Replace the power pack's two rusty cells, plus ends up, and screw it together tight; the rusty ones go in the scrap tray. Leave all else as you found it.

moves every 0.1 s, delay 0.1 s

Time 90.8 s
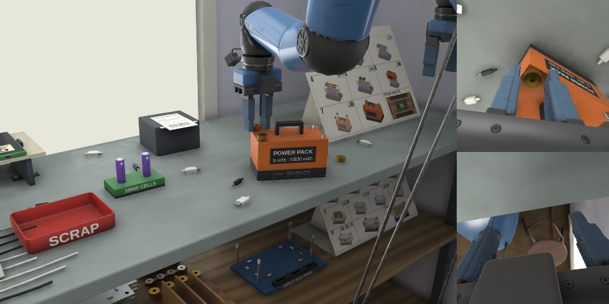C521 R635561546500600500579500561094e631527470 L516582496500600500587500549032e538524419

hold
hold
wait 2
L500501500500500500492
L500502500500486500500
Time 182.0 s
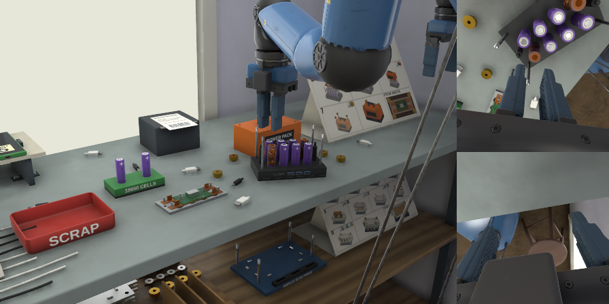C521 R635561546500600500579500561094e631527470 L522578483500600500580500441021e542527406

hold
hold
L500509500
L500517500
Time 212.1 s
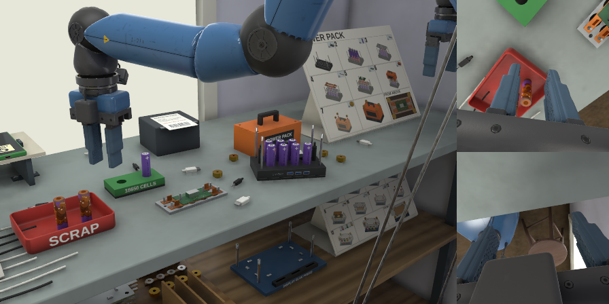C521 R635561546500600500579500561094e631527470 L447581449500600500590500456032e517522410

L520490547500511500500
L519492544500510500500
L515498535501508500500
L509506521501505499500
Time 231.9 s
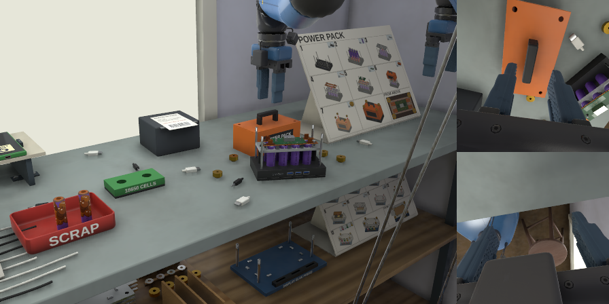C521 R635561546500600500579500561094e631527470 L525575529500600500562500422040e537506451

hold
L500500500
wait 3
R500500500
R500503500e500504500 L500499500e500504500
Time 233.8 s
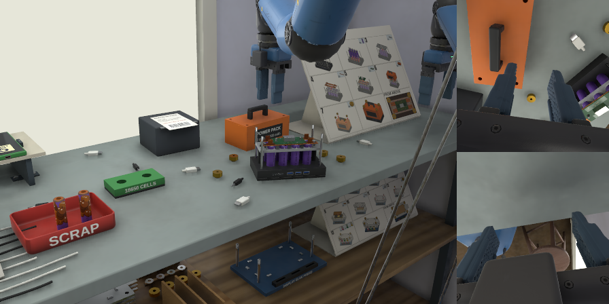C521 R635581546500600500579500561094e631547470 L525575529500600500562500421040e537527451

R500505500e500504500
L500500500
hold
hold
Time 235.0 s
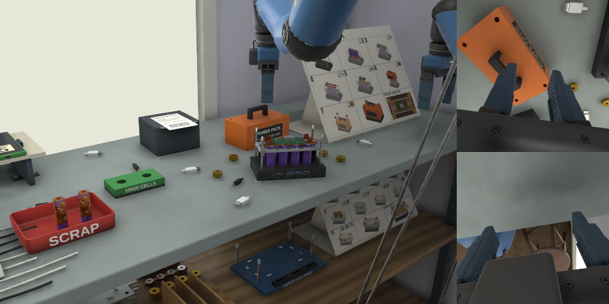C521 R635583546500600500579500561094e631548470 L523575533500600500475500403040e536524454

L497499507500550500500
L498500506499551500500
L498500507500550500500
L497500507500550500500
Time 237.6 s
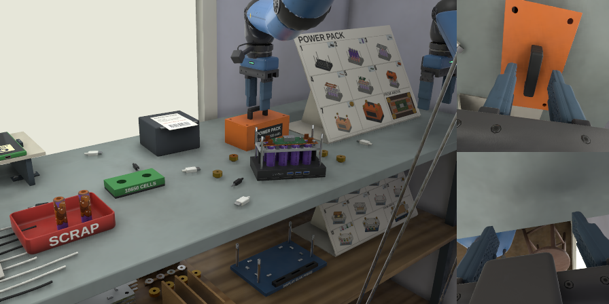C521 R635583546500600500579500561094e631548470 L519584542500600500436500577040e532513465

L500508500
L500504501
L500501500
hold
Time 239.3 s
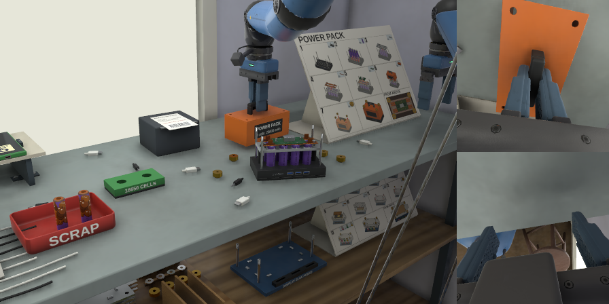C521 R635583546500600500579500561094e631548470 L519583542500600500436500576013e533513464

hold
hold
hold
R500497500 L500497499
R500491500e500492500 L500491499e499494499
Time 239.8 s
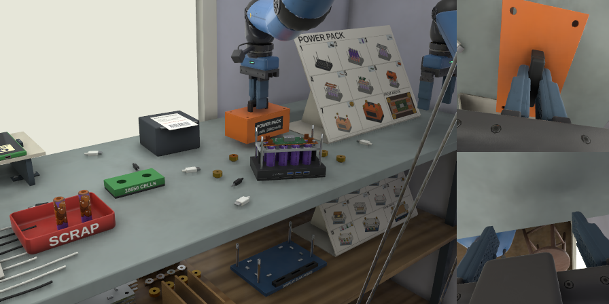C521 R635583546500600500579500561094e631548470 L519582542500600500436500577013e533513464

R500484499e500483500 L500484500e499483500
R500478499e500479500 L500477500e499479500
R501474499e500479502 L500473499e500481499
R501475500e500480502 L500475499e500481499
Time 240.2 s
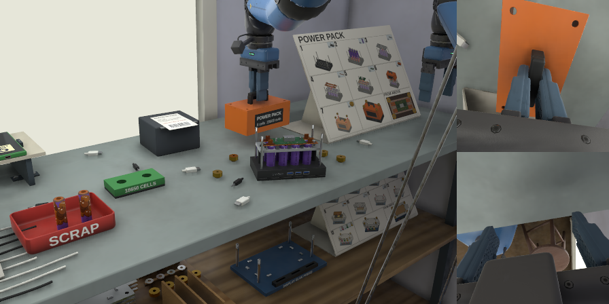C521 R635574546500600500579500561094e631540471 L519574542500600500436500577013e533506464

R500479500e500480500 L500479500e500480500
R500482500e500480499 L500481500e500480500
R500481500e500480500 L500480500e500480500
R500483500e500480499 L500483500e499480500
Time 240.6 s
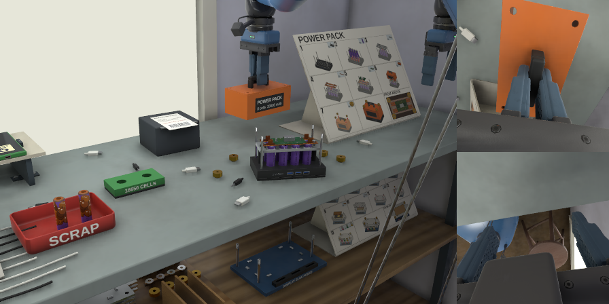C521 R635565546500600500579500561094e631531471 L519565542500600500436500577013e533497464

R500490500e500484498 L500490500e499483500
hold
hold
L500499500
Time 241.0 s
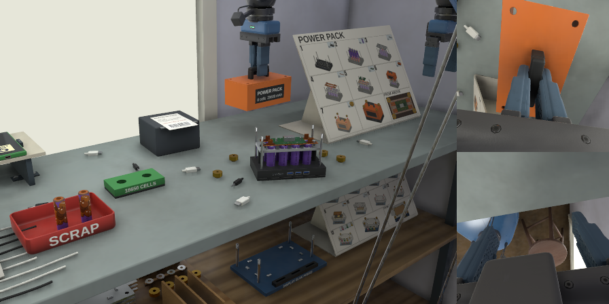C521 R635562546500600500579500561094e631527470 L519562542500600500436500577013e533492464

hold
hold
R500499499 L499499491500505500500
L497499481500511500500
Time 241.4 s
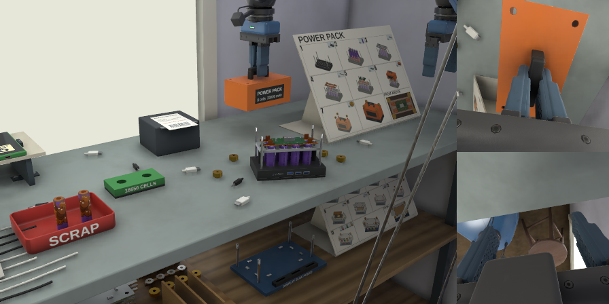C521 R635561547500600500579500561094e631527470 L519561542500600500436500577013e533494462

L495499468501517499500
L494498459500523499500
L493499455500525500500
L493498458500524500500
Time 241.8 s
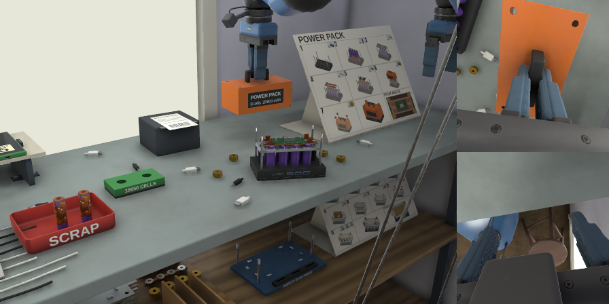C521 R635561546500600500579500561094e631527470 L517561527500600501462500592013e533510446

L496499467499519500500
L497500479499512500500
L497500490500506500500
L498500497
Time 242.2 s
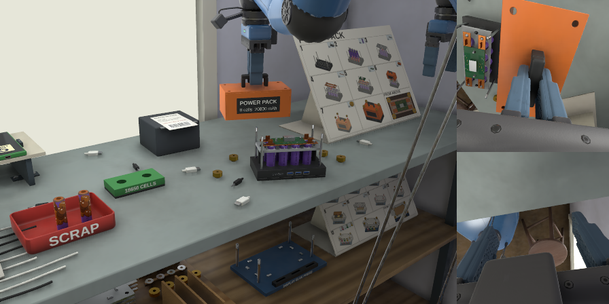C521 R635561546500600500579500561094e631527470 L515561514501600500485500599013e534516437

L499499500
hold
hold
hold
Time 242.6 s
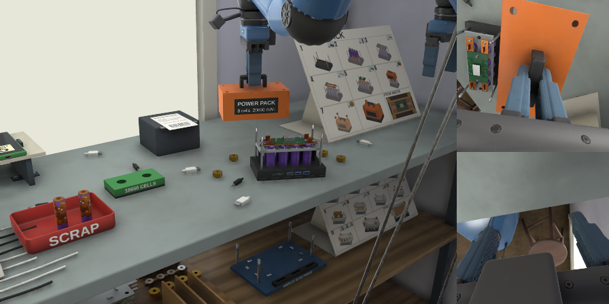C521 R635561546500600500579500561094e631527470 L514561514501600500486500599013e534516437

L507499490
L515499480
L522500471
L525499466499500501500
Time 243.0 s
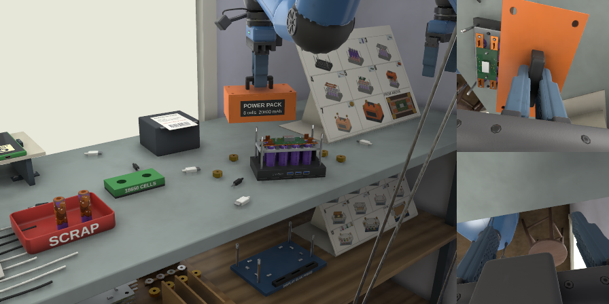C521 R635561547500600500579500561094e631527470 L520561506500600501486499599013e537520429

L526499463
L524501465
L519506474
L512511484
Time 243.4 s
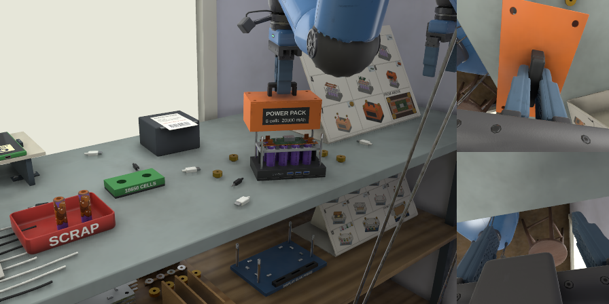C521 R635561546500600500579500561094e631527470 L531562492499600500486500599013e542525416

L505519493
L501525498
L500525499
L500522500
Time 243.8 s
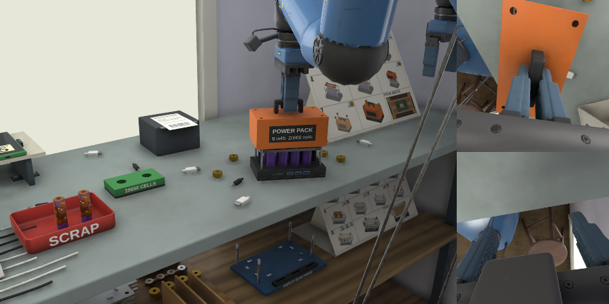C521 R635561547500600500579500561094e631527470 L532572490500600500486500599013e543526412

L502515500
L503509500
L502506500
L500505500
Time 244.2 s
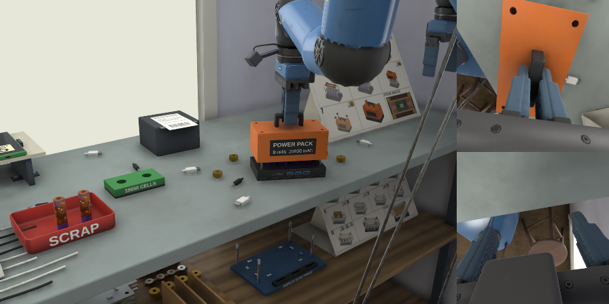C521 R635561546500600500579500561094e631527470 L533578490500600500486500599013e543526411

L500504500
L500504500
hold
hold
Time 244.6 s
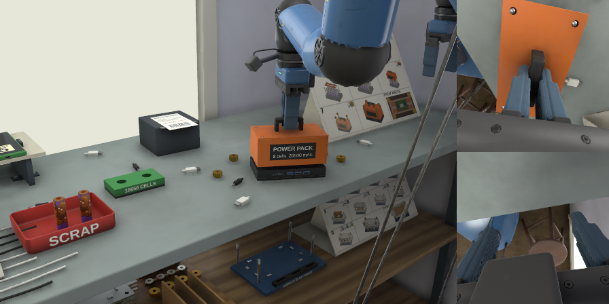C521 R635561546500600500579500561094e631527470 L533580490500600500486500599013e543526411

hold
L500503500
L500507500
L500505499
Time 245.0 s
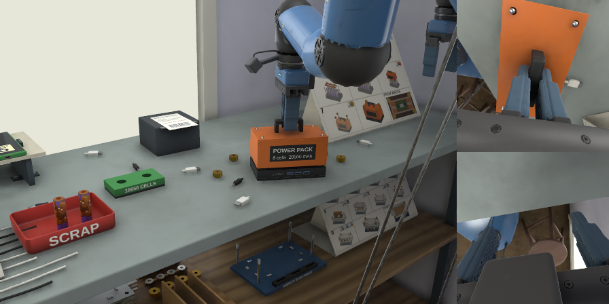C521 R635561546500600500579500561094e631527470 L533581490500600500486500599013e543526411

hold
hold
L500501500500500500521
hold
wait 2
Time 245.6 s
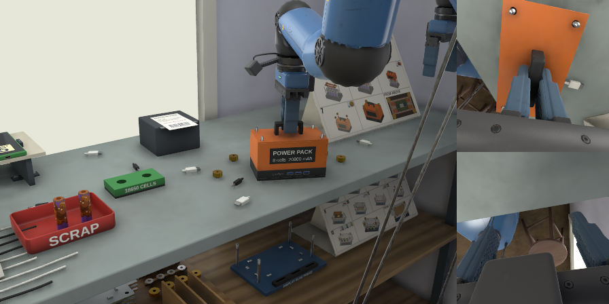C521 R635561546500600500579500561094e631527470 L533581490500600500486500599013e543526411

hold
hold
L500497500
L500488499
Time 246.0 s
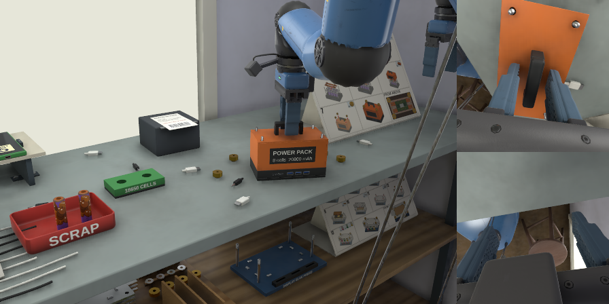C521 R635561546500600500579500561094e631527470 L533582490500600500486500599034e543526411

L500480500
L499481500500499500500
L498485501500496500500
L492491505500486500500
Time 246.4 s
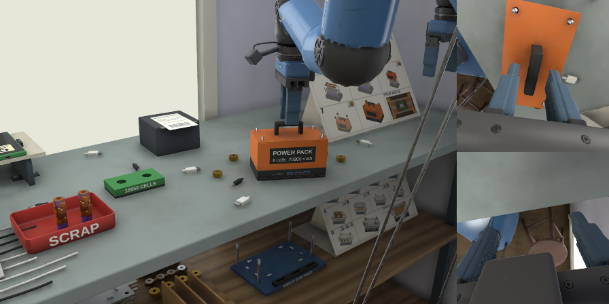C521 R635561546500600500579500561094e631527470 L532574490500600500485500599034e543526412

L485497509500474500500
L479499512500463500500
L475500515500456500500
L473500516500453500500
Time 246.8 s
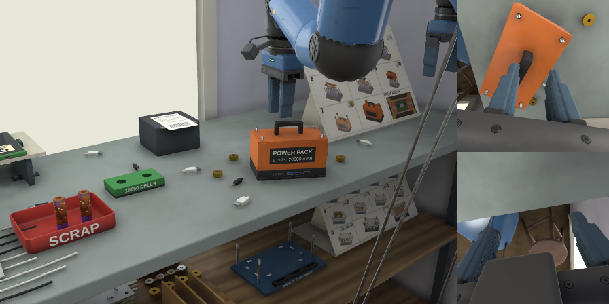C521 R635561546500600500579500561094e631527470 L525573494500600500443500582034e540525418

L473499515500452500500
L473499515500451501500
L474501515500453501500
L477509513500459500500
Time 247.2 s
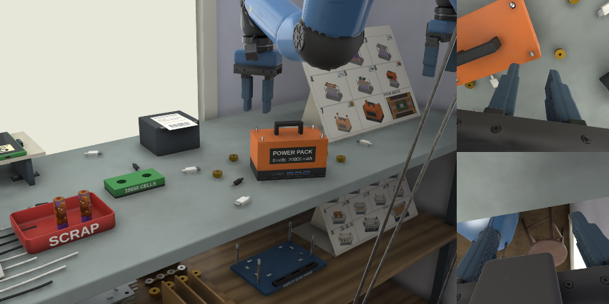C521 R635561546500600500579500561094e631527470 L513573501500600499402500522034e535521426

L481519511500465500500
L485532508501473501500
L489541506501480501500
L494537503500488500500
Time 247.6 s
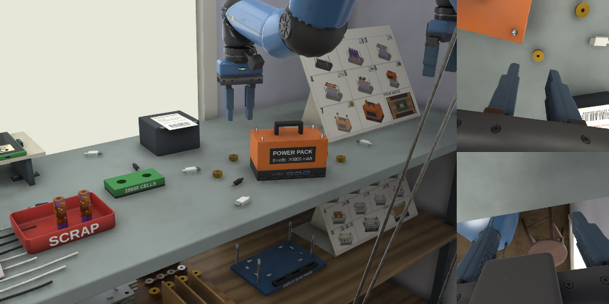C521 R635561546500600500579500561094e631527470 L505584505500600499404500473034e531518431

L497526501500495500500
L498515500
L498507499501500501500
L499503499
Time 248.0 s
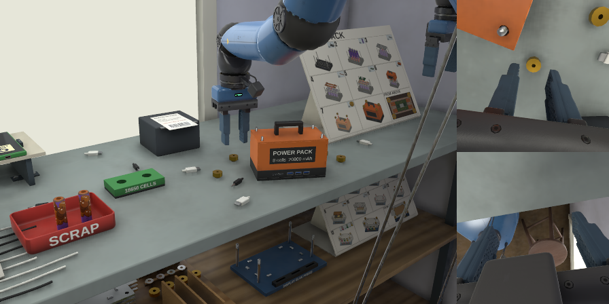C521 R635561546500600500579500561094e631527470 L503594506500600499406500465034e530517433

hold
hold
L500507500500500499500
L500515500
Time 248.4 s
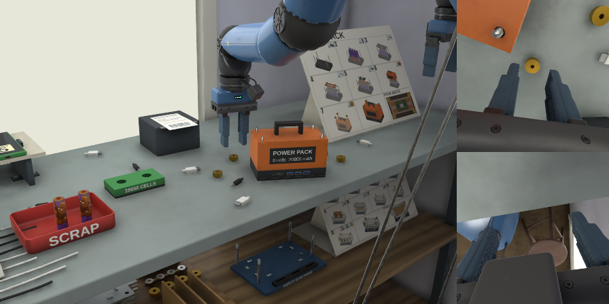C521 R635561546500600500579500561094e631527470 L503595506500600500406499465034e530517434

L500517500
L500516500
L500513500
L500509500
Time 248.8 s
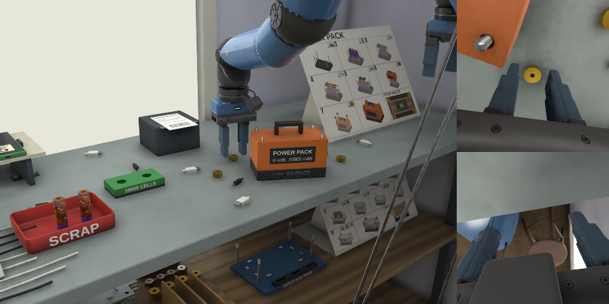C521 R635561546500600500579500561094e631527470 L503603506500600500406500465034e529515437

L501505500
hold
hold
hold
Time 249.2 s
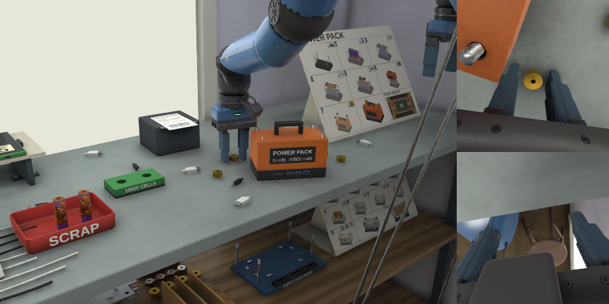C521 R635561546500600500579500561094e631527470 L503605506500600500406500465034e528515437

L500500499500500500478
hold
hold
L500499500
hold
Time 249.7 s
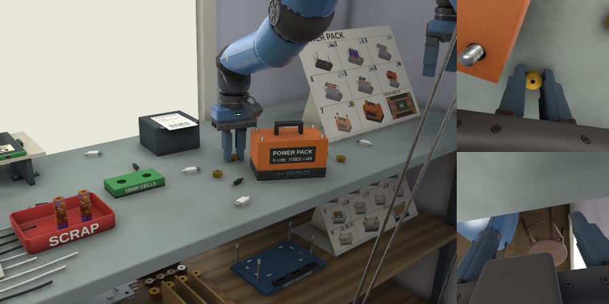C521 R635561546500600500579500561094e631527470 L503605506500600500406500465020e528515437

hold
L500494500500497500500
L501484499500493500490
L503473497500483500500
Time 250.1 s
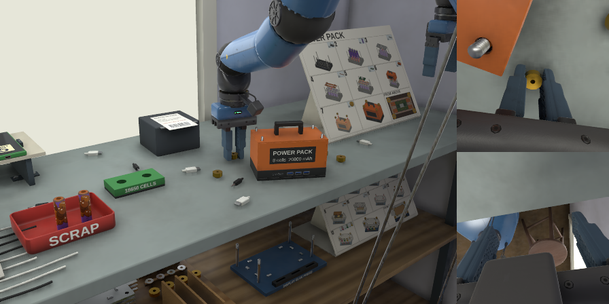C521 R635561547500600500579500561094e631527470 L503602506500600500408500460020e529516435

L505463496500468500500
L506457494500457500500
L507455493500452500500
L507461493499450500500
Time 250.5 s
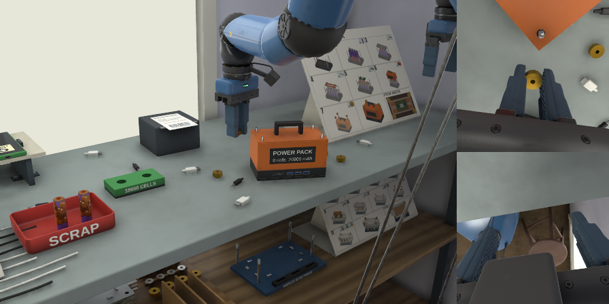C521 R635561546500600500579500561094e631527470 L505583503500600501447501415020e532520428

L507472494499450499500
L508482494500450499500
L508489494500450500500
L507493493499450500500
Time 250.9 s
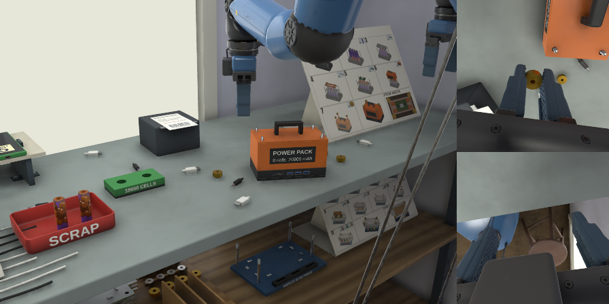C521 R635561546500600500579500561094e631527470 L509574501500600500521500402020e534522425

L507494493499450500500
L507494494500450500500
L507493494500450500500
L508494493500450500500
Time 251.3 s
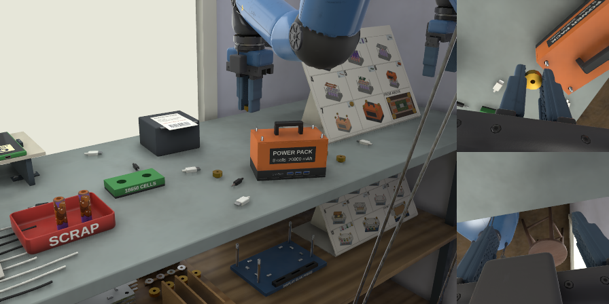C521 R635561546500600500579500561094e631527470 L512571498500600500583500445020e536523422

L507495493500451500500
L505499495500460500500
L504507497499474500500
L503511498500486500500
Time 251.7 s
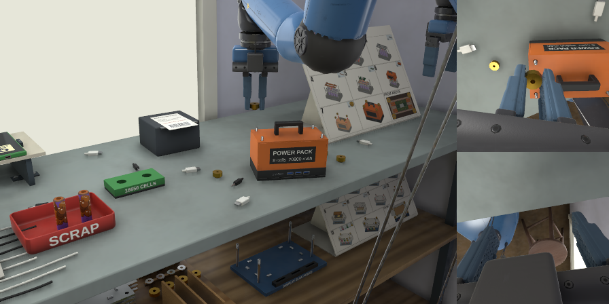C521 R635561546500600500579500561094e631527470 L515572496500600500600500501020e537524420

L502508500
L502504500500499500500
hold
L500500500
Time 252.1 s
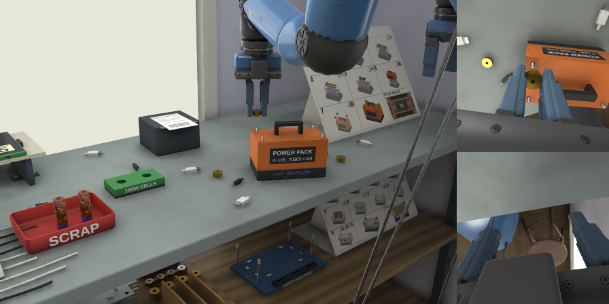C521 R635561546500600500579500561094e631527470 L515574496500600500600500506020e537524419

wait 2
L500505500
L500511500
L501513499
L501513499
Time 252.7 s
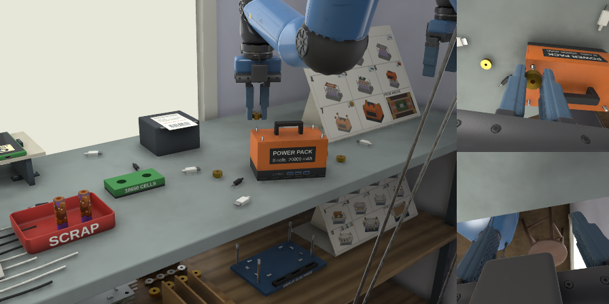C521 R635561546500600500579500561094e631527470 L515577496500600500600500506020e537524419

L500511500
L500508500
L500504500
hold
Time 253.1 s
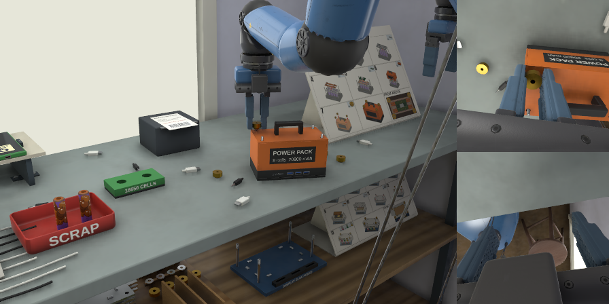C521 R635561546500600500579500561094e631527470 L515582496500600500600500506020e538524419

hold
L500500500500525500500
L500500500500550500500
L500500500500558500500
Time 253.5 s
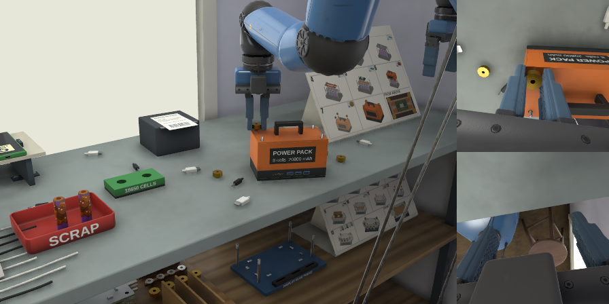C521 R635561546500600500579500561094e631527470 L515582496500600500598500479020e538524419

L500500500500558500500
L500500500500558500500
L500500500500558500500
L500500500500558500500
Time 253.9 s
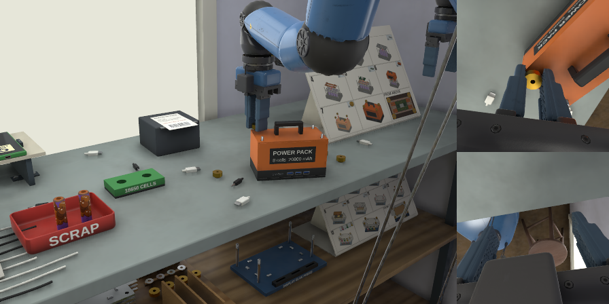C521 R635561546500600500579500561094e631527470 L515582496500600500545500411020e538524419

L500500500500558500500
L500500500500559500500
L500500500500559500500
L500500500500558500500
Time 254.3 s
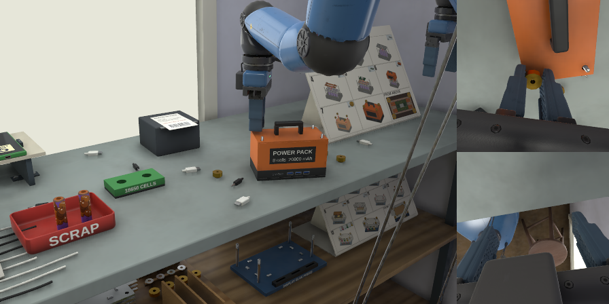C521 R635561546500600500579500561094e631527470 L515582495500600500458500409020e538524419

L500500500500558500500
L500500500500558500500
L500500500500558500500
L500500500500558500500
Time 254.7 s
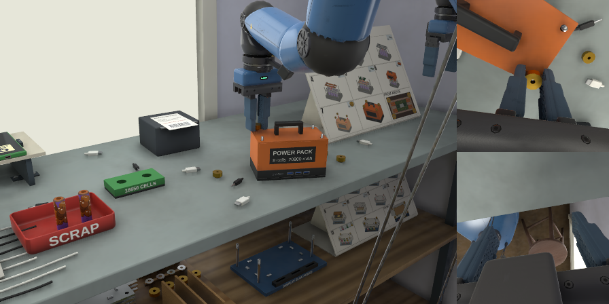C521 R635561546500600500579500561094e631527470 L515582495500600500403500476020e538524418

L500500500499558500500
L500500500499558500500
L500500500500558500500
L500500500500558499500
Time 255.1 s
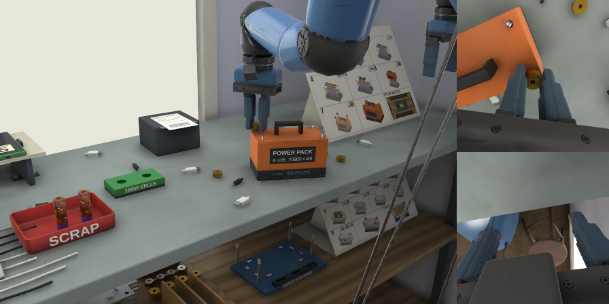C521 R635561546500600500579500561094e631527470 L515582495500600500420500561020e538524419

L500500500500558500500
L500500500500558500500
L500500500500559500500
L500500500500559500500
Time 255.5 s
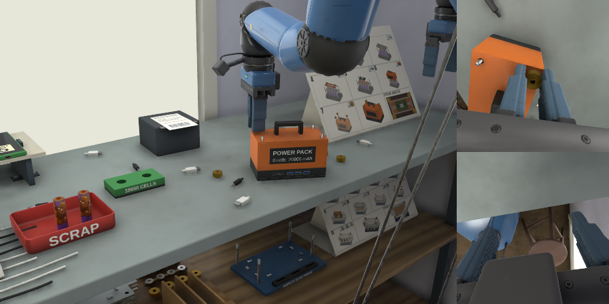C521 R635561546500600500579500561094e631527470 L515582496500600500498500600020e538524419

L500500500500558500500
L500500500500558500500
L500500500500554500500
L500500500500533500500
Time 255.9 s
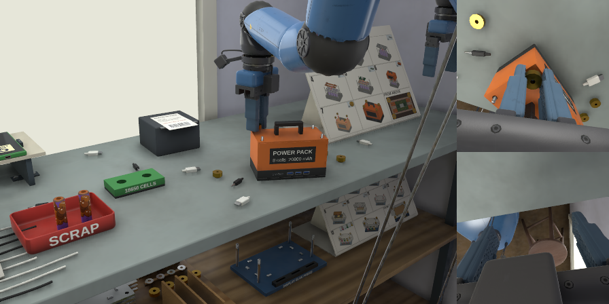C521 R635561546500600500579500561094e631527470 L515582496500600500576500565020e538524419

L500500500500511500500
hold
hold
L500500500500500500510
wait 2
